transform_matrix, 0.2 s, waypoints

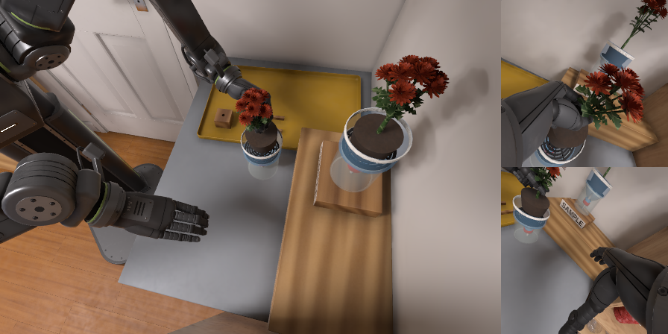R 504 238 225, -3 1 -100, 66 75 -1, 81, tips 13 -28 92, 18 106 93, 3 107 94, -10 107 91, -25 103 73. L 446 491 221, 80 -46 -38, -44 -88 15, 0, tips 13 -34 104, 21 -41 105, 5 -41 105, -8 -35 49, -18 -34 45. Base. Camera 712 303 680, -39 22 -89, 60 80 -6
right matrix: -0.749 0.662 -0.031 0.504 0.662 0.749 0.010 0.238 0.030 -0.013 -0.999 0.225; gripper: 0.081; thumb: 0.013 -0.028 0.092; index: 0.018 0.106 0.093; middle: 0.003 0.107 0.094; ring: -0.010 0.107 0.091; little: -0.025 0.103 0.073
left matrix: 0.409 -0.441 0.799 0.446 -0.046 -0.884 -0.464 0.491 0.911 0.153 -0.382 0.221; gripper: 0.000; thumb: 0.013 -0.034 0.104; index: 0.021 -0.041 0.105; middle: 0.005 -0.041 0.105; ring: -0.008 -0.035 0.049; little: -0.018 -0.034 0.045
base: 0.000 0.000 0.000

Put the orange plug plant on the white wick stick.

right matrix: -0.749 0.662 -0.031 0.504 0.662 0.749 0.009 0.238 0.029 -0.014 -0.999 0.226; thumb: 0.012 -0.028 0.092; index: 0.018 0.107 0.093; ring: -0.011 0.107 0.091
left matrix: 0.410 -0.440 0.799 0.445 -0.046 -0.885 -0.463 0.492 0.911 0.154 -0.383 0.202; thumb: 0.015 -0.040 0.102; index: 0.019 -0.037 0.104; middle: 0.005 -0.039 0.104; little: -0.018 -0.034 0.044
